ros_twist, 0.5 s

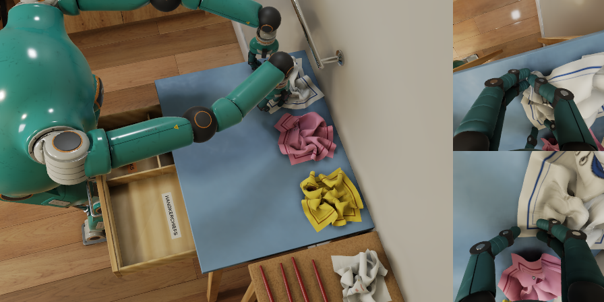R 678 -59 777, 5 2 -100, 94 35 5, 25, tips 0 -22 145, 12 21 146, -12 21 146. L 683 88 780, 1 0 -100, 95 -31 1, 0, tips 0 7 147, 12 -5 147, -12 -5 148. Base. Camera 260 -766 2180, 15 38 -91, 96 -27 5

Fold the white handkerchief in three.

right_twist: {linear: {x: -0.006, y: -0.003, z: 0.001}, angular: {x: -0.01, y: 0.02, z: 0.00}}
right_gripper: {position: 0.017}
right_thumb: {thumb_x: 0.000, thumb_y: 0.008, thumb_z: 0.001}
right_index: {index_x: 0.000, index_y: -0.008, index_z: 0.000}
right_middle: {middle_x: 0.000, middle_y: -0.008, middle_z: 0.000}
left_twist: {linear: {x: 0.000, y: 0.000, z: 0.000}, angular: {x: 0.00, y: 0.00, z: 0.00}}
left_gripper: {position: 0.000}
left_thumb: {thumb_x: 0.000, thumb_y: 0.000, thumb_z: 0.000}
left_index: {index_x: 0.000, index_y: 0.000, index_z: 0.000}
left_middle: {middle_x: 0.000, middle_y: 0.000, middle_z: 0.000}
cmd_vel: {linear: {x: 0.000, y: 0.000}, angular: {z: 0.000}}
